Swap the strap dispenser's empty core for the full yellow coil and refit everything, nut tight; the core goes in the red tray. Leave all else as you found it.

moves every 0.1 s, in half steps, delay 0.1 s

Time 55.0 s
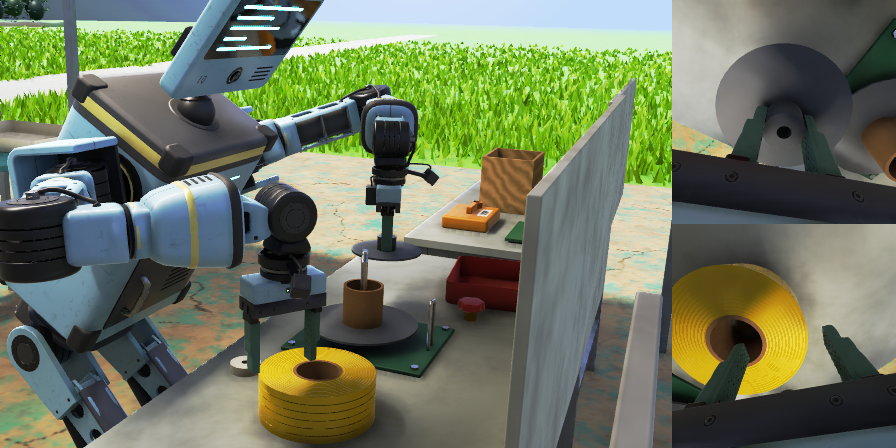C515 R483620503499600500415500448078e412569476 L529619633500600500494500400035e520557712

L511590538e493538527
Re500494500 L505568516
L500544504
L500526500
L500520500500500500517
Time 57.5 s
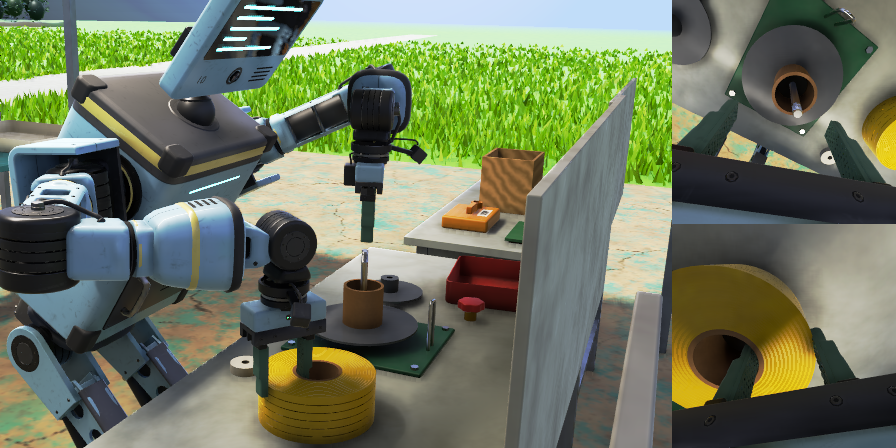C515 R484630503500600500415500448054e413572476 L515598583499600500494500400092e523540661

L498584489
L500590500
L501580502
L501564502
L500544500500500500475e504516495
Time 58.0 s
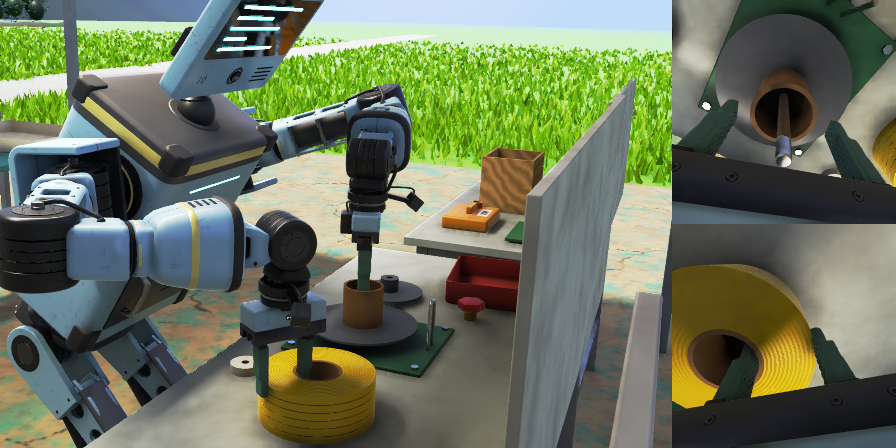C515 R484630503500600500415500448054e413572476 L514619582499600500494500400092e526550658

L500522500
L500506500
hold
hold
hold
L500472500
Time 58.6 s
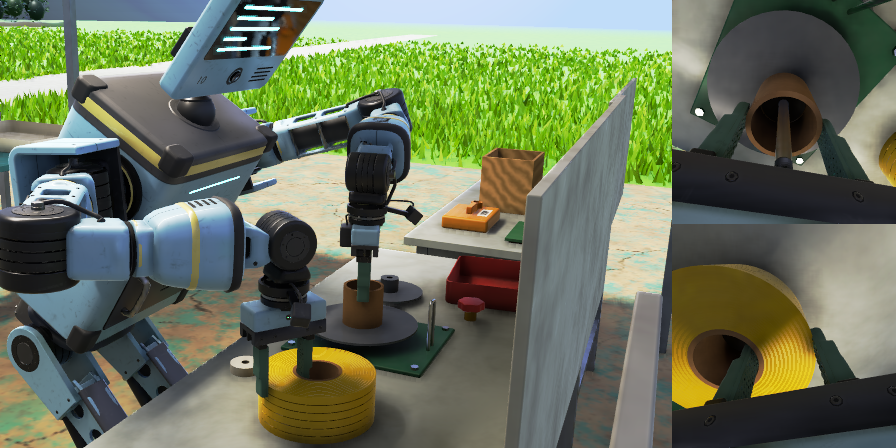C515 R484630503500600500415500448054e413572476 L514622582499600500494500400070e526551657

L500440500
L500418500
R500498500 L500410500e483454507
R500484500 L500406500
R500462504 L499404498
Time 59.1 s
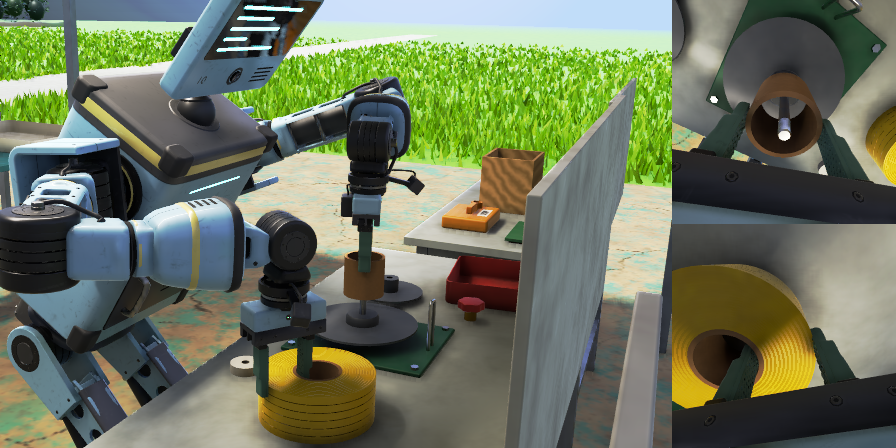C515 R484630503499600500415499448054e413572476 L515603582500600500494500400070e523541659

R509422523 L498410501
R515390545 L501416506
R519386568e540450516 L521442525e492478521
R523400586e553448522 L545476545e503494545
R526412599e564450530 L568506569e515514568
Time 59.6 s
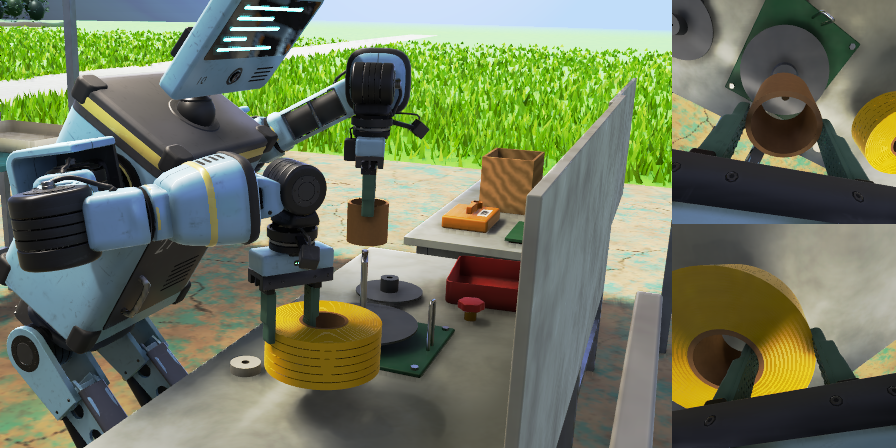C515 R487608514499600499415498448054e423561480 L518583585500600500494500400070e520535664

R529418604e569450538 L586526586e520528581
R529426608e571452546 L592538592e519538584
R528432611e571452553 L588542590e512538576
R528438614e572452562 L588544590e508536572
R530444614e568454569 L588544590e504536565
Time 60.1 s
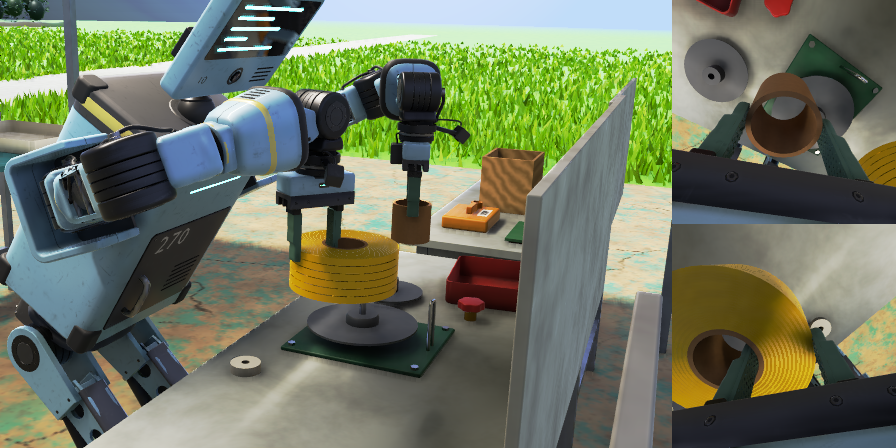C515 R494590540498600499415498448054e439550490 L539590606499600500494500400070e524542682

R531454616e566458577 L588544590e501536560
R529466615e561468580 L588546590e500536551
R524490595e548484565 L588544587e500534544
R517514564e533500541 L587544588e499532533
R508516530e515504517 L587544588e500530528
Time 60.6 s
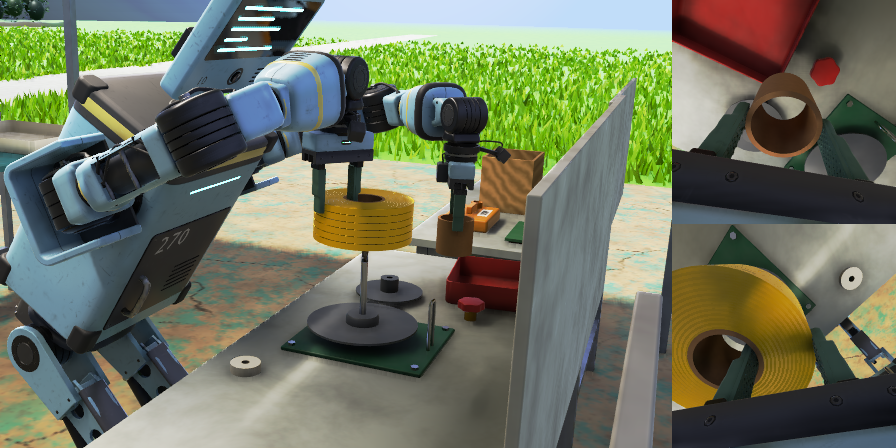C515 R502581572499600499415498448054e459541513 L566604633499600500493500400070e525554699

Re503502501 L585540585e502528515
L568530569e505522504
R501494497502502496500 L551522551e505514497
L527510526
R500494500502500496500 L509502507
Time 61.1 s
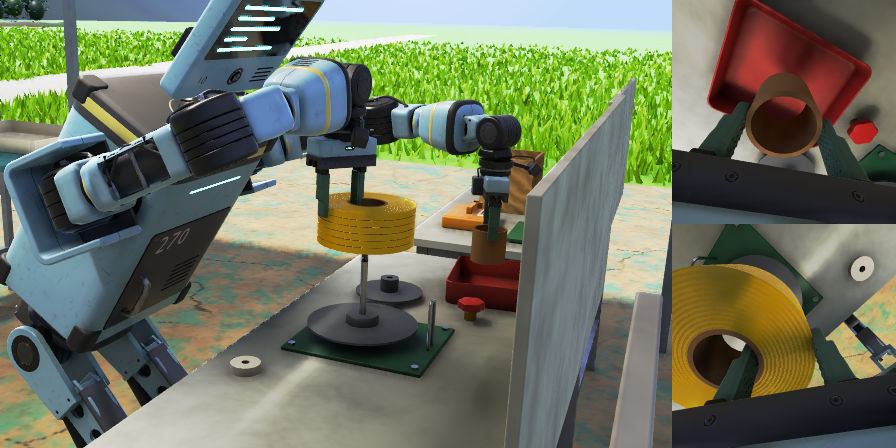C515 R503583574499600500414499448054e460542513 L585613651499600500494500400070e526559701

hold
hold
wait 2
L497498499
R500494500502500496500
L499498498
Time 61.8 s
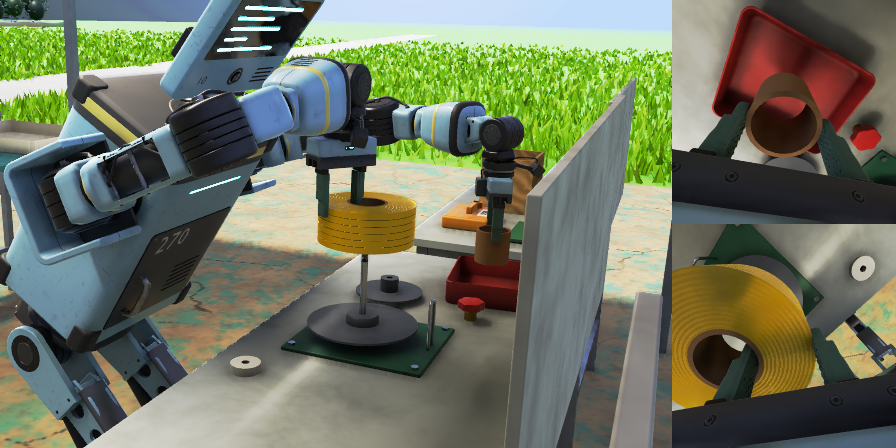C515 R503583574499600500415499448054e460542513 L585613651500600500493500400070e526559701

hold
hold
hold
R501518502 L498524501
R499544503 L498546501
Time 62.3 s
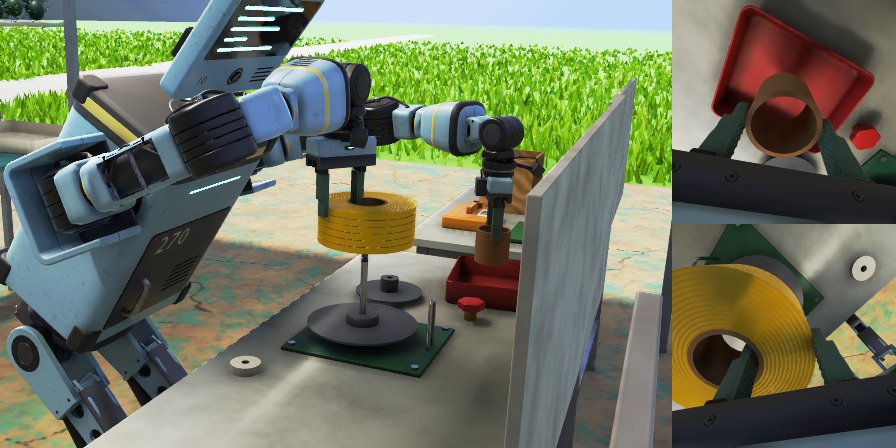C515 R503585574500600500415500448054e460543513 L585615651500600500493500400070e526560701

R500566500e507526491 L501552502
R500574500e509534492 L500544500
R498582501e508538490 L498542501
R498580501e507536491 L500536500
R500570500 L500528500
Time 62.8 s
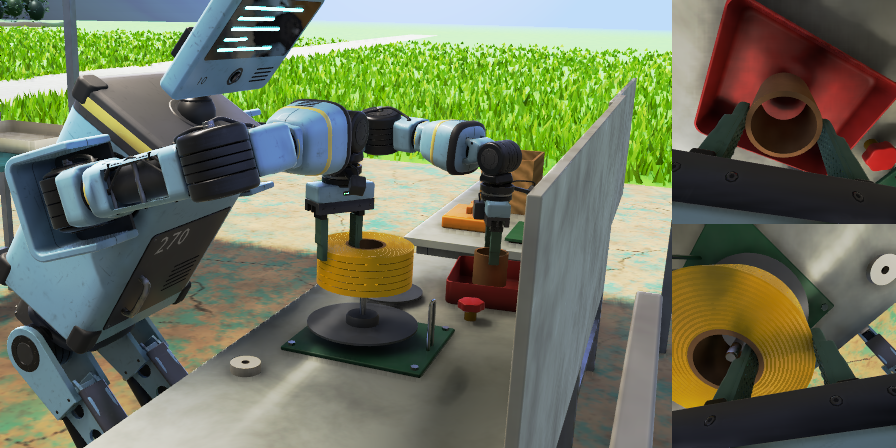C515 R503607574500600500414500448054e462553510 L585627651499600500494500400070e526565701

R500560500 L500518500500500500516
R500544500
R498530501
R498520501
R498518501
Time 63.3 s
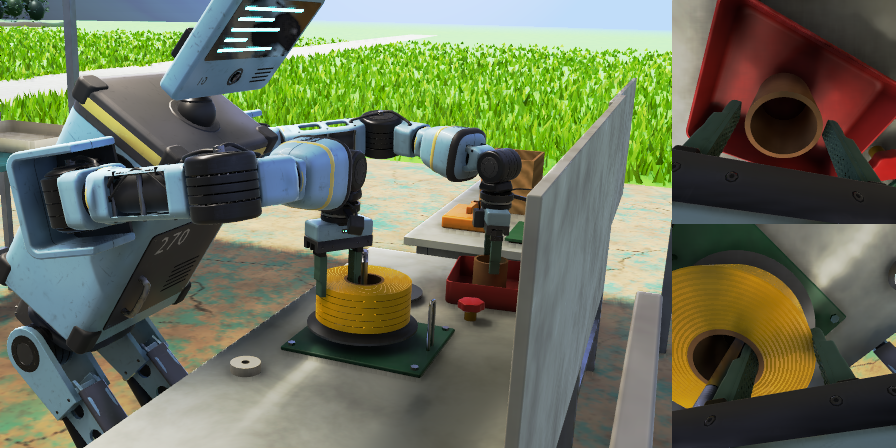C515 R503619574500600500414500448054e463559509 L585630651499600500494500400086e527566701

R500510500
hold
L500502500
hold
hold
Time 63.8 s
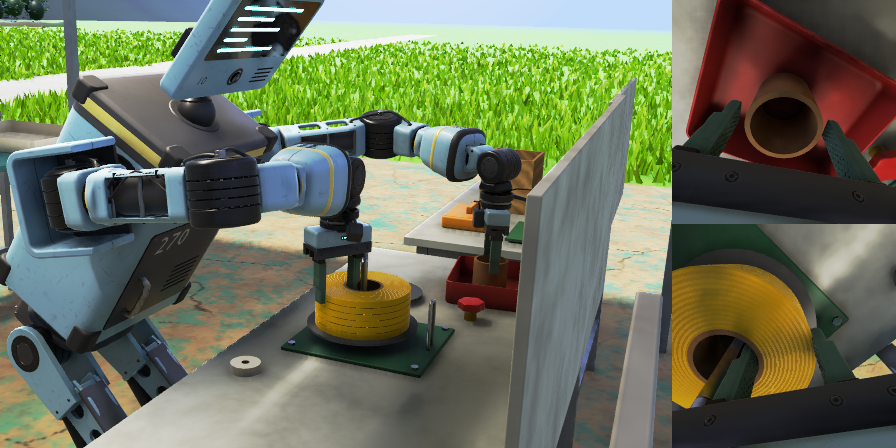C515 R503621574500600500414500448054e463560509 L586630651499600500494500400086e527566701

hold
R500502500500500500510
hold
R500502500
R500500500500500500500
R500486500 L500484500
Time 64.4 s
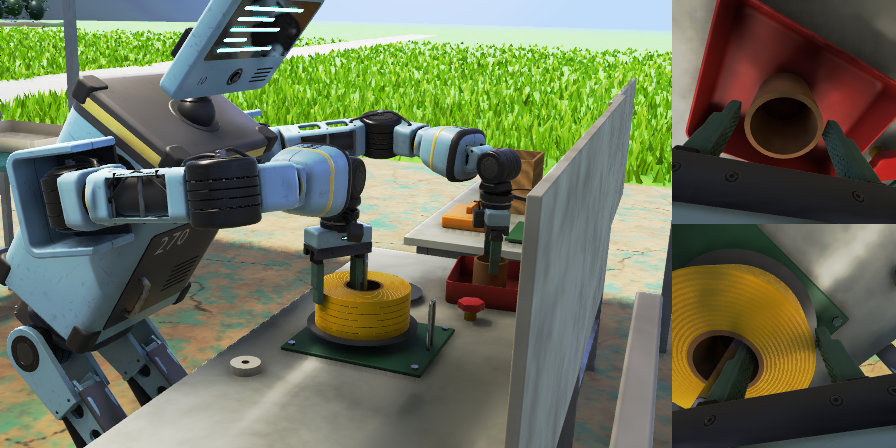C515 R503622574500600500414500448064e464561509 L585630651499600500494500400086e527566701

R500464500 L500460500
R500442500 L482448497500500500470e491474512
R500426500 L455456491e486474527
R500420500 L424476485e479480543
R500422500 L397502479e477492548
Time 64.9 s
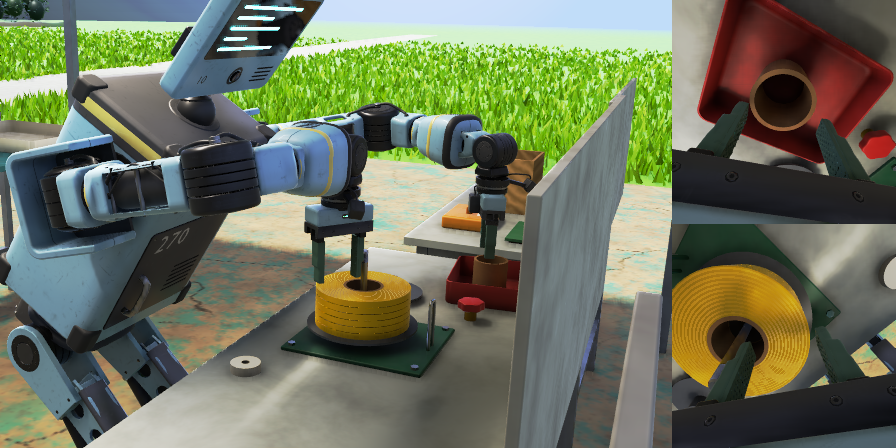C515 R503607574500600500415500448064e462552510 L579620650500600500494500400058e524561706

R489440493500500500504 L383518474e476500549
R468474477 L378526474
R447514457 L377528473
R427552439e443520431 L377526473
R415578431 L392524478
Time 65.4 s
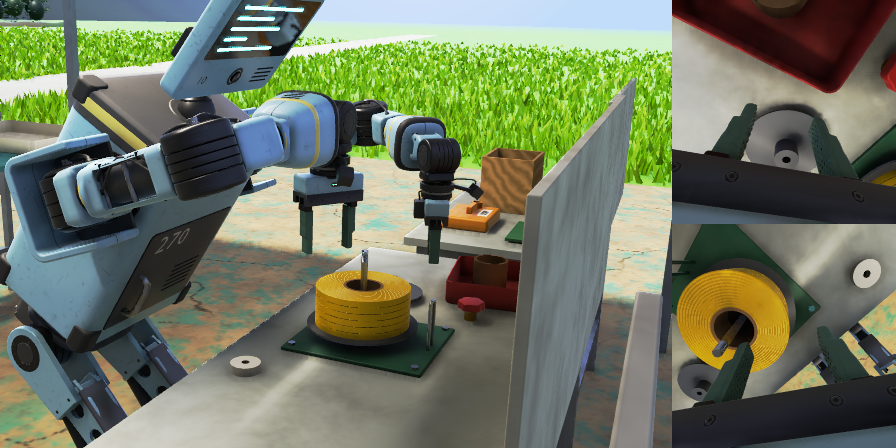C515 R496599569500600500415500448068e456550504 L550625644500600500493500400056e520562715

R415586434 L415518483
R419592437 L446510488
R421594437 L476504495
R432588447
R450574462e444540468
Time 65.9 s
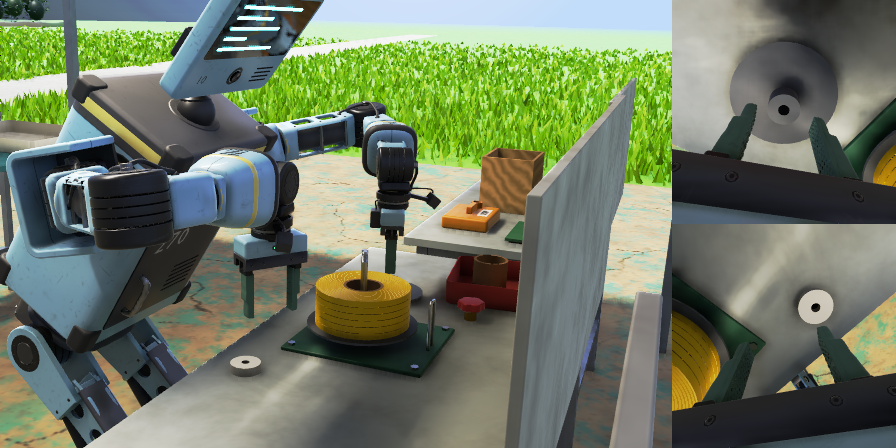C515 R474623551500600500414500448068e436563485 L530628640500600500494500400056e519563717

R472548480e471522487
R489522493
hold
hold
hold
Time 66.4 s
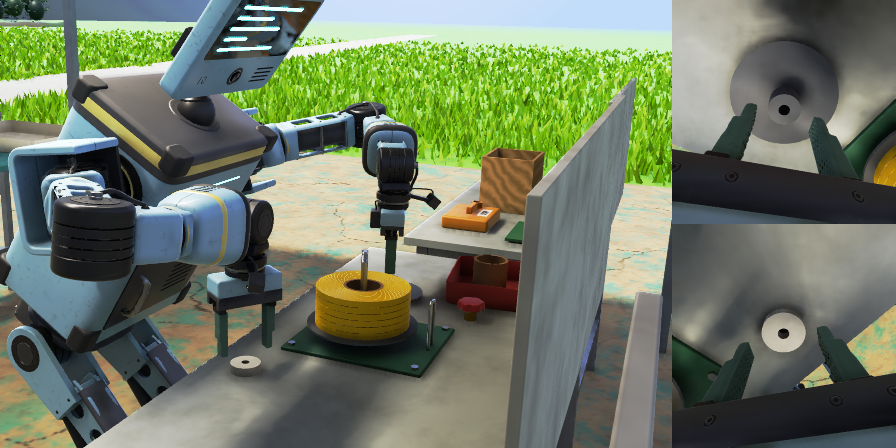C515 R466634546500600500414500448068e428569481 L531628641499600500494500400056e519563717

L500500500500500500530
R502502499501500502500 L500504500
R502516499 L500524500e502502496
R500532500 L502546499500500500483e506512494
R500538500 L502550499e506518494
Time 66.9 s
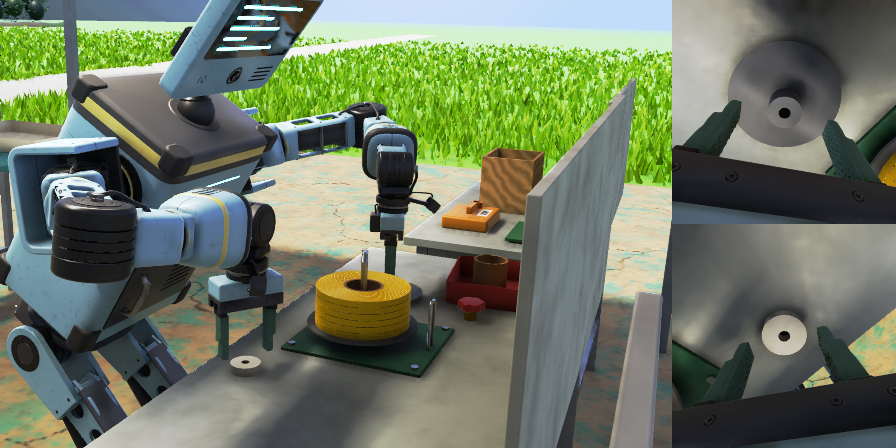C515 R466638546499600500414499448068e428571481 L531633640499600500494500400084e519564716

R500534500500500500460 L500542500499500498460e504514495
R498520501500500500460 L500524500499500498460
R500506500499500498460 L499506498500500500460
R500502500500500500460 L500500500500500500460
R500502500500500500490 L500500500
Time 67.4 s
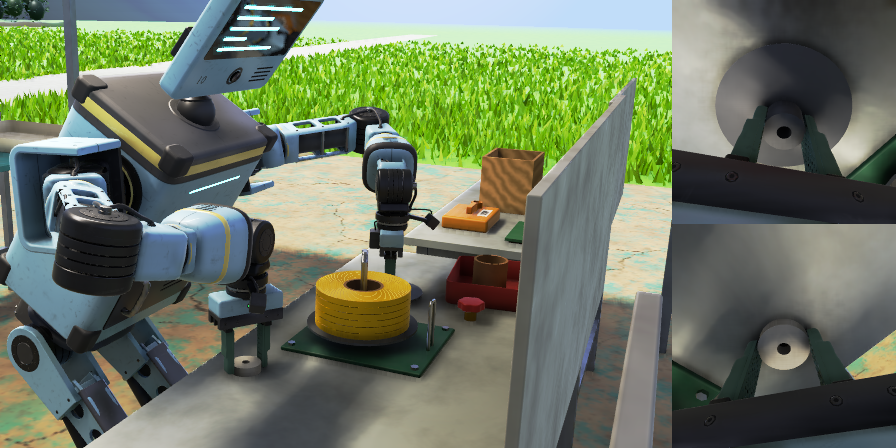C515 R466642546499600500414499448048e429574481 L531639640500600500494500400035e520566715

R500502500500500500490
R500502500500500500490
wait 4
L500484500
L499464498
L496426486
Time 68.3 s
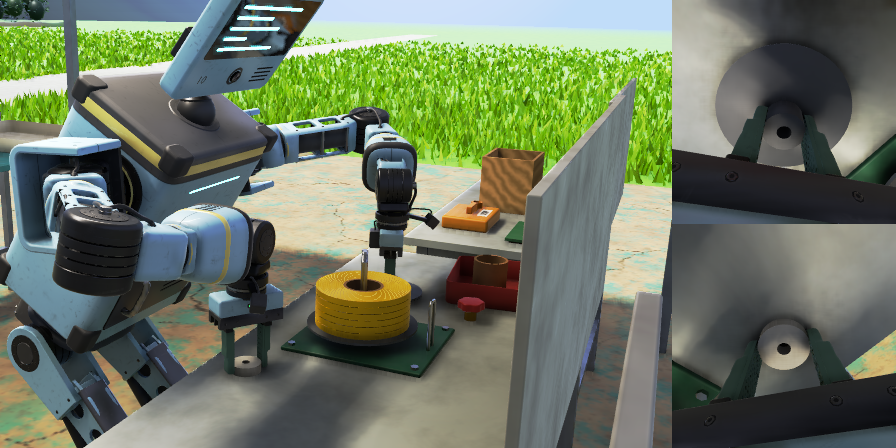C515 R466642546499600500415499448048e429574481 L531638640500600500494500400035e520566716

L492394470
L486384445e512440453
L481390425e518434432
L476400405e520436412
L471416396e517444399
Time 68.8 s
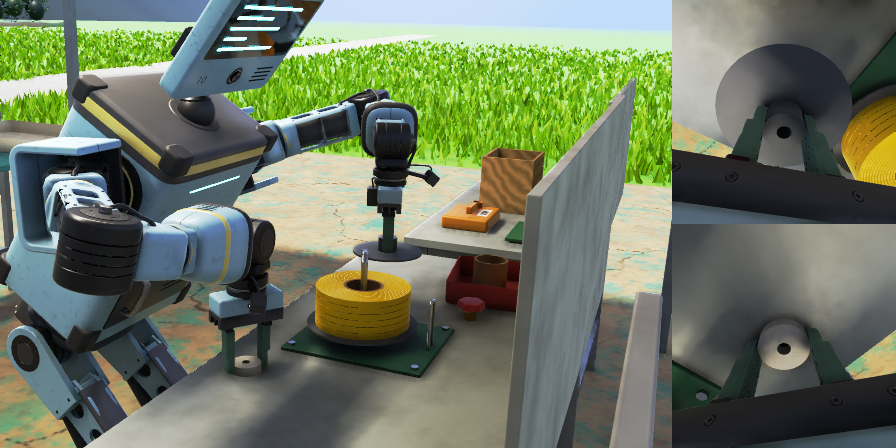C515 R466642546499600500414499448048e429574481 L528612629500600500494500400035e522553707

L471428387e511448389
L469436381e504454381
L466448376e497462376
L467462378e489472379
L473490400e489488402
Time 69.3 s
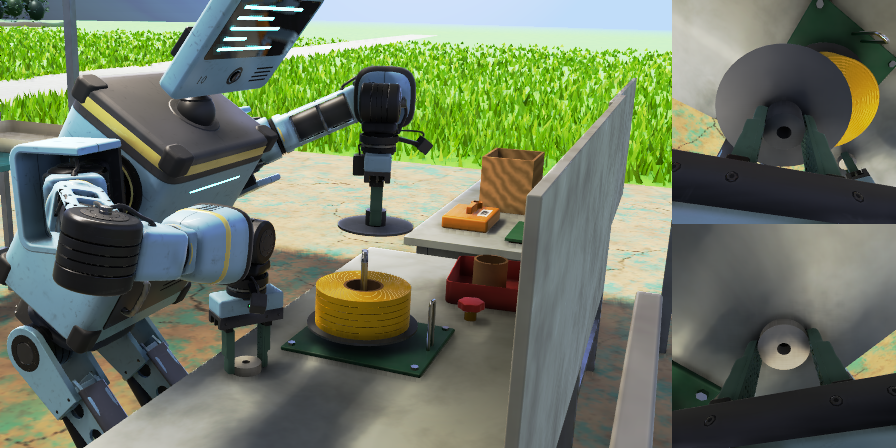C515 R466642546499600500414499448048e429574481 L518592595500600500494500400035e523538669

L482512430e492500431
L493514465
hold
L503500501
hold
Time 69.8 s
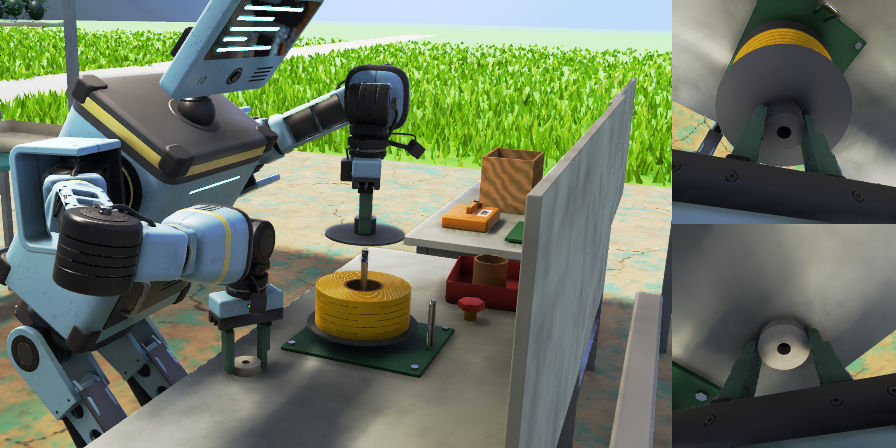C515 R466642546499600500415499448048e429574481 L514593582500600500494500400035e522538659

hold
hold
hold
L501500502
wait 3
L500512500
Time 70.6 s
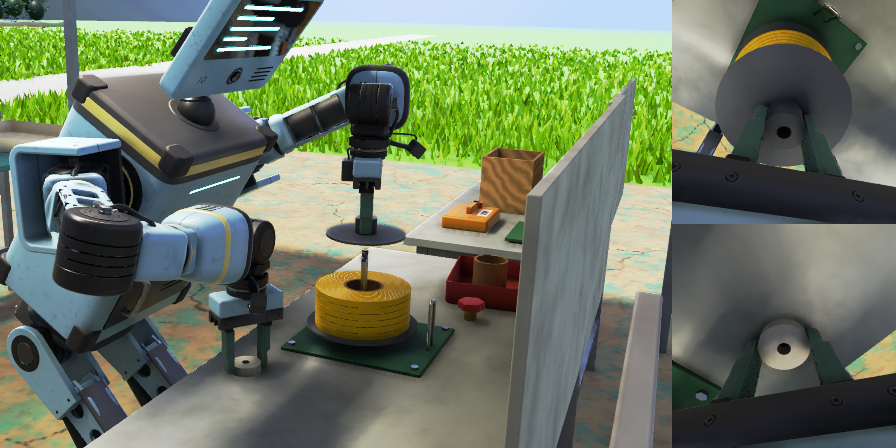C515 R466642546499600500414499448048e429574481 L515593582500600500494500400035e522539660

L500522500
L500524500
L500518500
L500516500
L500514500
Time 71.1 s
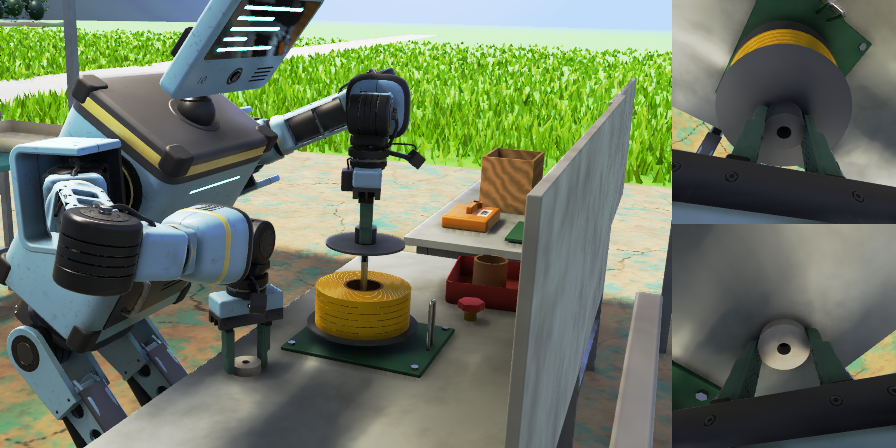C515 R466642546499600500414499448048e429574481 L515598582500600500494500400035e523541659

L500508500
hold
L500500500
hold
L500504500
L500524500
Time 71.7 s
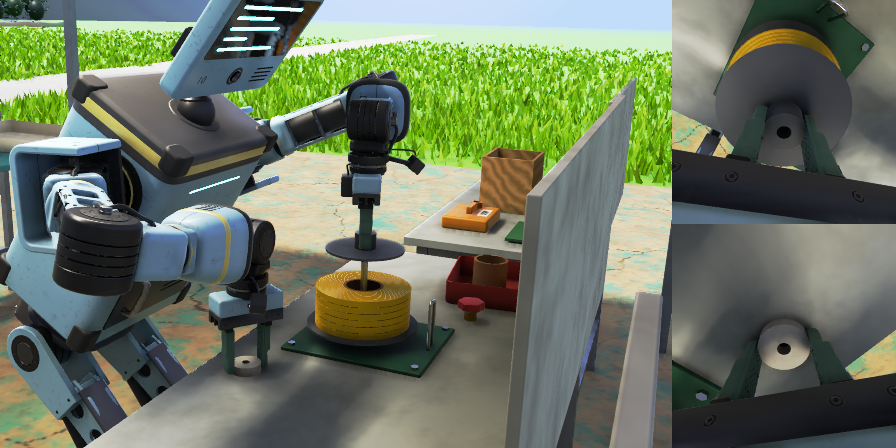C515 R466642546499600500414499448048e429574481 L514600582500600500494500400035e523542659

L502548499
L502562499
L500562500e508524493
L500548500
L500532500500500500517
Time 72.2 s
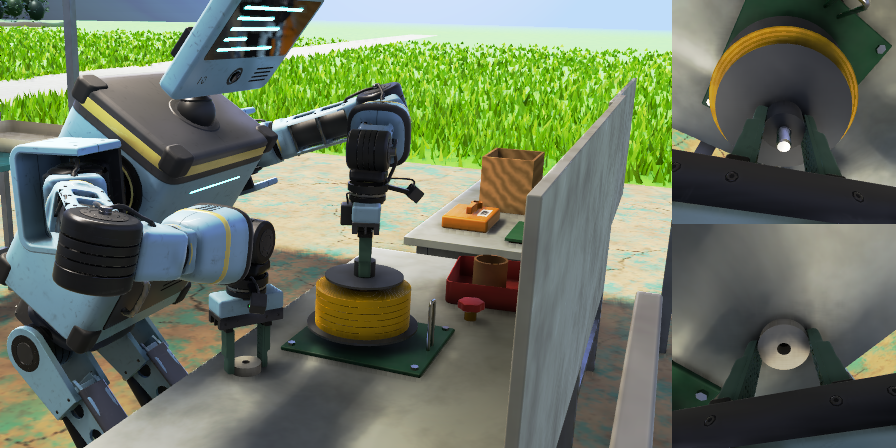C515 R466642546499600500414499448048e429574481 L515615582500600500494500400035e526548658

hold
L500500500
hold
hold
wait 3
L500472500
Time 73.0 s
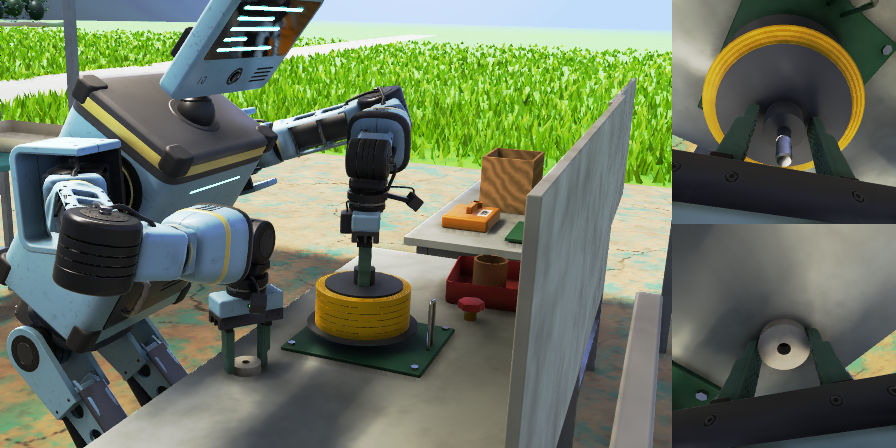C515 R466642546499600500414499448048e429574481 L515616582500600500494500400052e526549658

R500498500 L500440500
R500484500 L500420500
R503464501 L504418502500500500516e484458505
R516430511 L522436513
R533404525e533444517 L545464525500502500500
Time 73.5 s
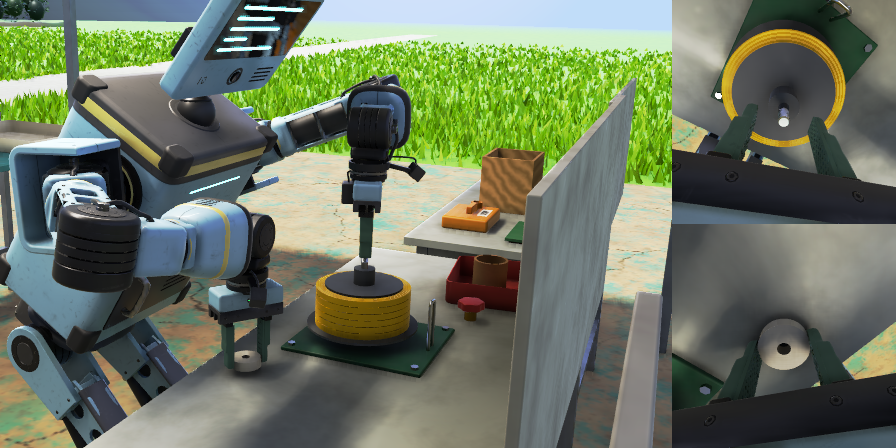C515 R467639546499600500414500448048e429572481 L515601582500600500494500400062e524542660

R556398539e556438536 L575500541501504502500
R571406553e570440547 L595530551500504500500
R580418562 L600550555500504500500
R587424565 L597554554500504500500
R590432566 L596560553502504499500e514538531
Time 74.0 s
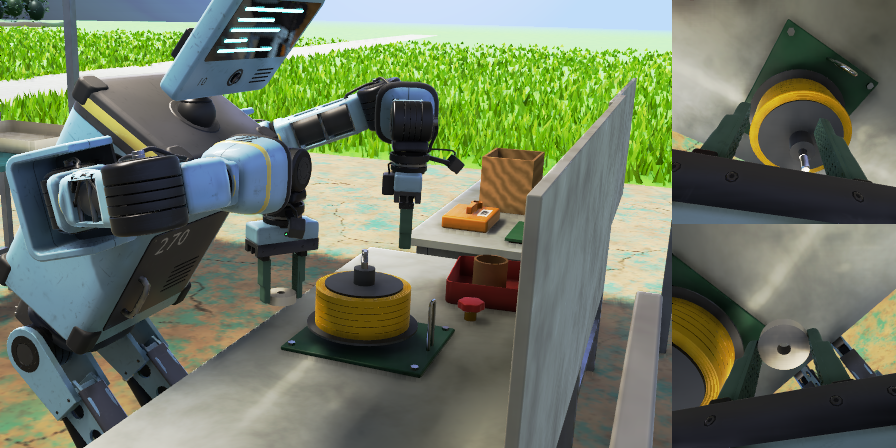C515 R485611559499600500415499448048e449555495 L538603594499600500490500400068e527550673

R592438569499500498500 L595566551502504499500e510536529
R594446570 L591568548499504498500e510540524
R594456570 L587570549499504498500e510544517
R577474557 L573568541500504500500e508542509
R554492540 L554560529e507536500
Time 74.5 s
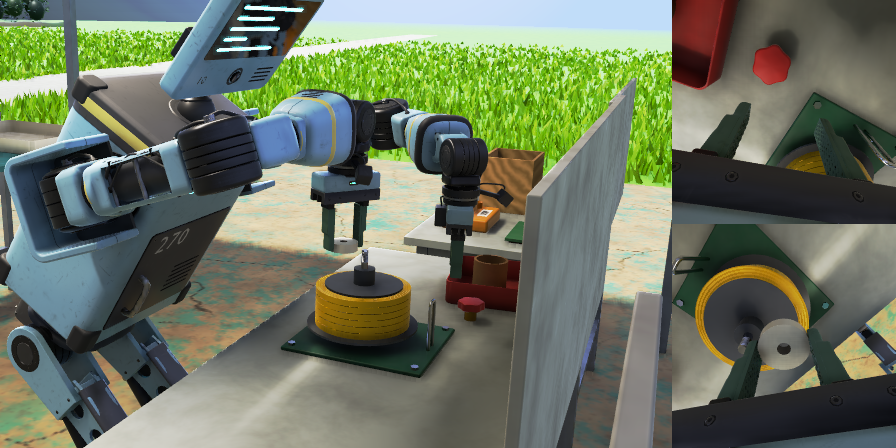C515 R510596578499600500415499448048e466547519 L563622608499600500486500401068e530561678

R527502519 L527540514501502497500e503520501
L508520502
L499506498
hold
hold
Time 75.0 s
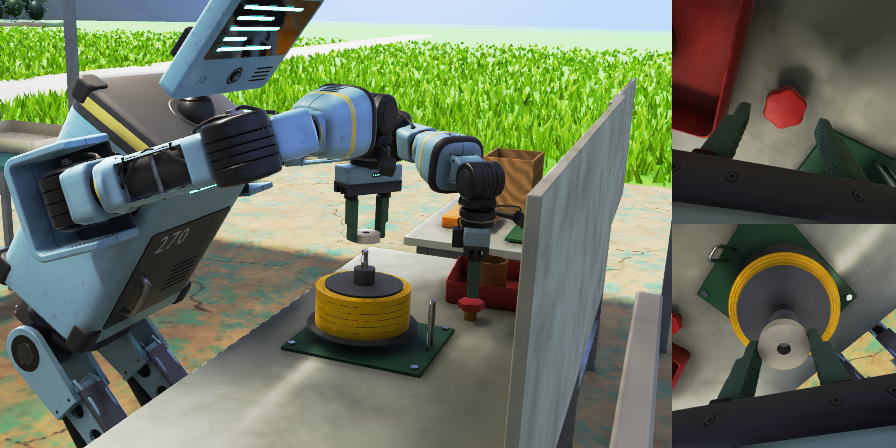C515 R515595581499600500415500448048e468548522 L568630611500600500485500401068e531564678

hold
R500512500 L500494500
R500522500 L500486500
R500524500 L500474500
R500520500 L500468500
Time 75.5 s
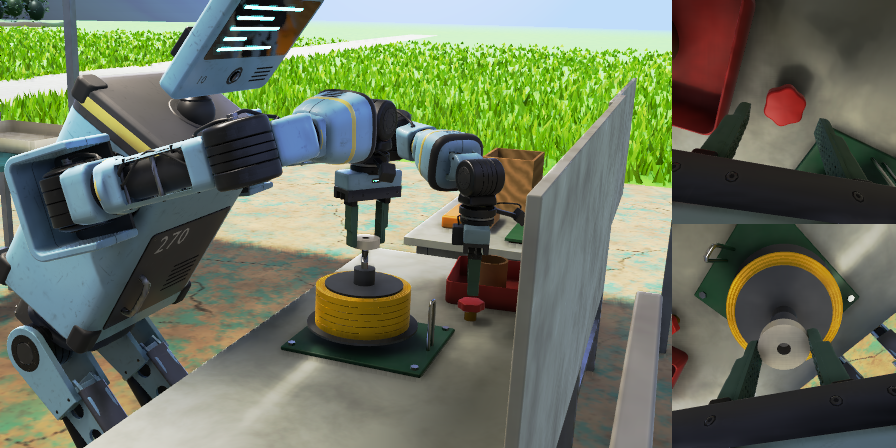C515 R515599581499600500415499448048e469550522 L568627611500600500485500401068e531563678

R500518500 L500494500
R500518500 L500528500500502500500
L500560500
L502574499e505532492
R500500500 L502564499e504526491
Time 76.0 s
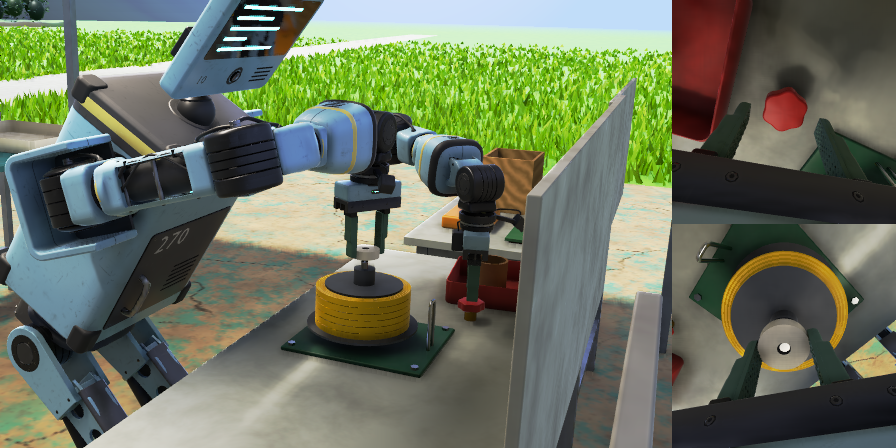C515 R515603581499600500415499448048e469552521 L568633611500600500484500401068e531565678

L500544500500500500460
R500498500 L500522500500500500460
L498508501500500500460
L500500500500500500460
L500500500500500500490
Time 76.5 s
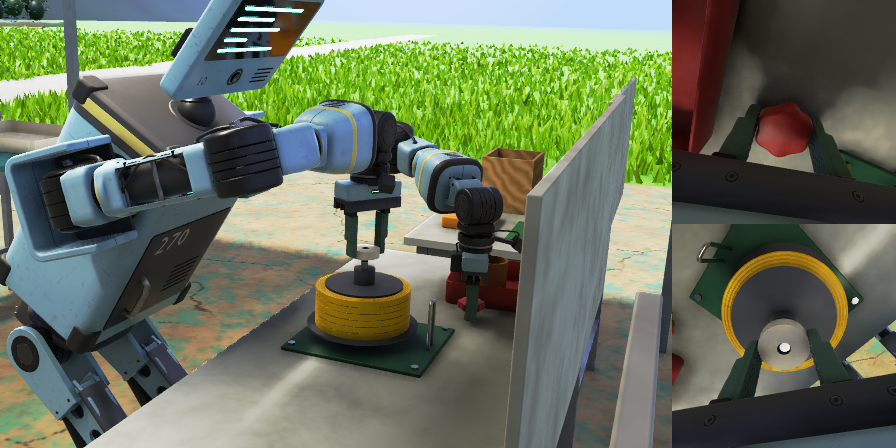C515 R515603581499600500415499448048e469552521 L569642610500600500484500401048e531570676

L500500500500500500490
L500500500500500500490
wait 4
R500512500
R500522500
R500526500
R500524500500500500516
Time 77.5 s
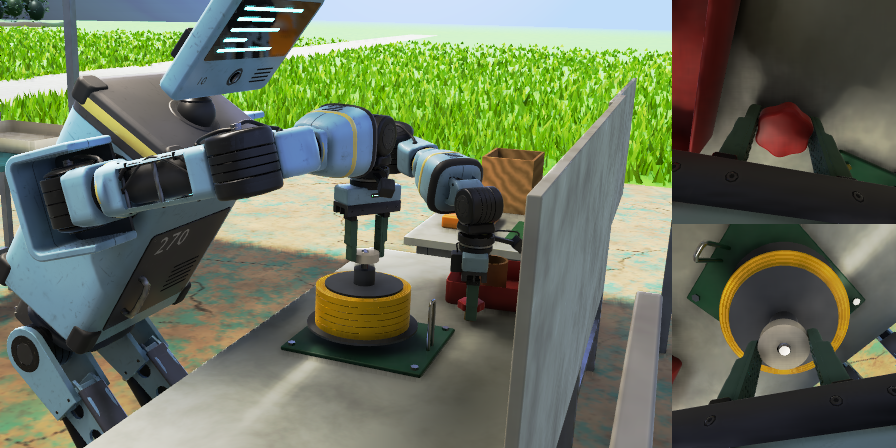C515 R515605582499600500415499448048e469553521 L569642610500600500484500401048e531570676

R500526500
hold
hold
L498496501
R500496500 L498478501
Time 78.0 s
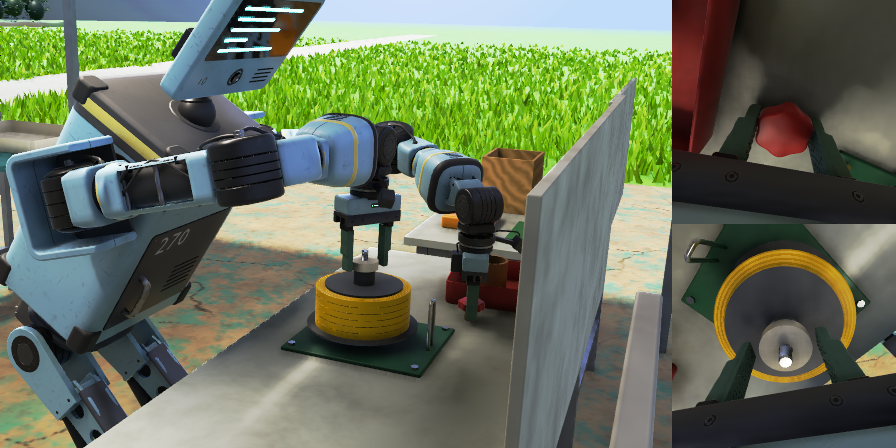C515 R515609582499600500415499448064e470555521 L569642610500600500484500401048e531570676

R502488499 L500458500
R500454500 L500440500
R497424495500500500540e488458503 L496428498500496500500e495462503
R486428473500500500540e475460482 L477416488500478500500e497452502
R470450446500500500540e464476454 L454412474500456500500e494450497
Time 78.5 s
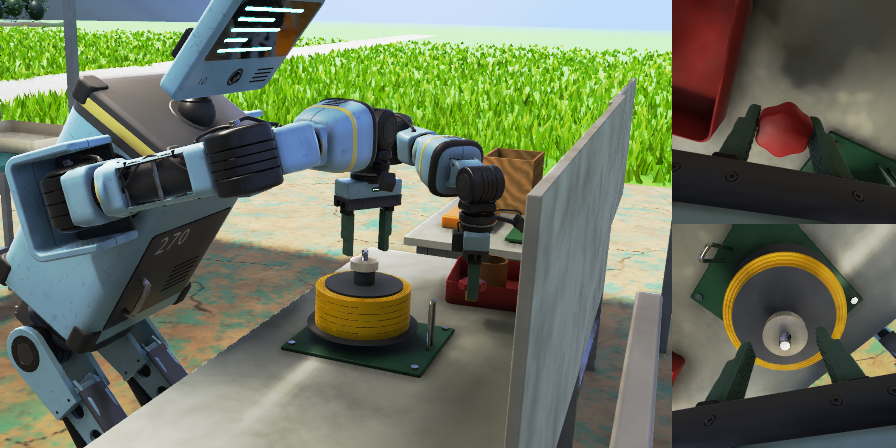C515 R515597580499600500415500448075e467548520 L568627610500600500488500401048e530561678

R457476416500500500528e449492426 L432420459500446500500e489452493
R448490396e434504411 L416428452499442503500e488448488
R441500388e424512406 L408434450499440503500
R441504388e420516415 L405440449501442502500
R442508390e414522421 L402446448500442500500
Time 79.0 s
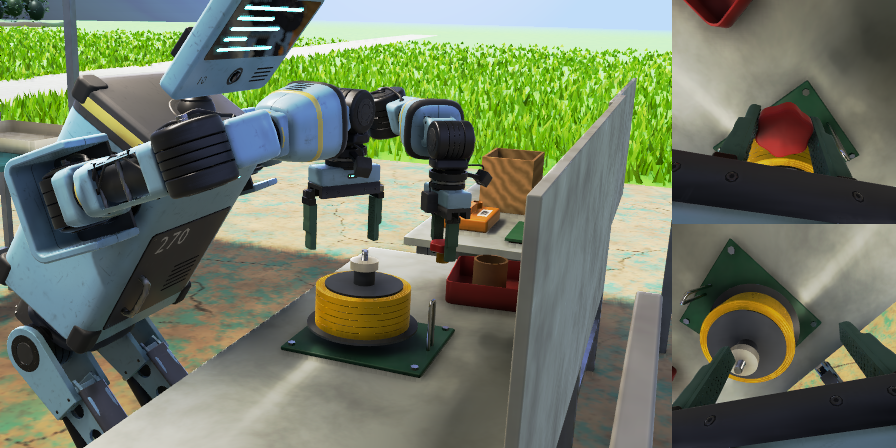C515 R501593555500600500415500448110e448549497 L547606599500600500539500408048e527547673

R444508389e409524428 L401452447500440500500
R445506391e406520439 L401456447498442501500
R444506394 L404464447498444501500
R454502414 L422480458501454502500
R469500439 L445498470501468502500
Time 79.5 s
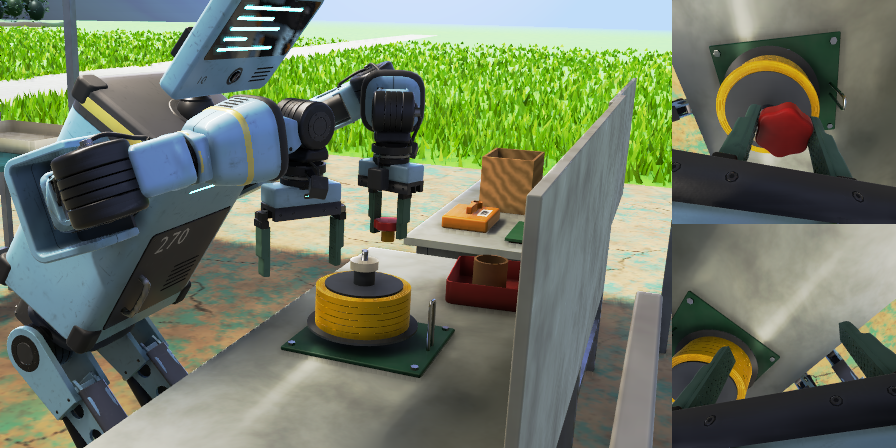C515 R485594526500600500415500448110e423556481 L520595585500600500581500441048e521536662

R486500469 L475504485498482501500
L494502497
hold
hold
L499510498
